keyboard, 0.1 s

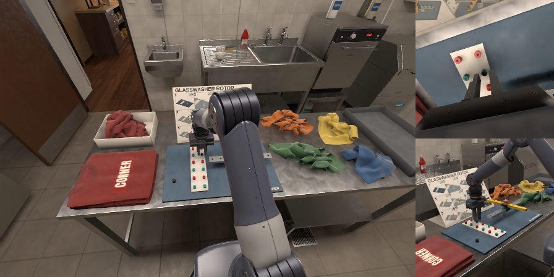R -29 658 557, 0 100 0, 100 0 10, 22. Base. Head -6 45. Camera 706, 0 71 71, 100 0 0

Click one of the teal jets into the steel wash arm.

> f2 w1
